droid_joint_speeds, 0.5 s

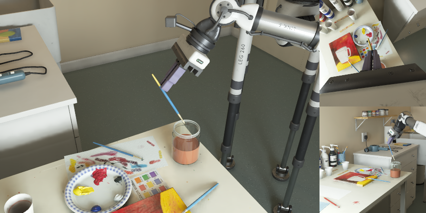R joints -33 101 72 118 90 67 -31, 662 -307 256, 30 -53 -79, -87 -50 0, 4. Torso joints 548. Camera 1333 -111 675, -78 -25 -57, -30 95 0

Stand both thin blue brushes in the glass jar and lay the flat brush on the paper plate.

[-0.08, -0.10, 0.15, 0.16, 0.19, -0.11, -0.09, 1.00, 0.000]
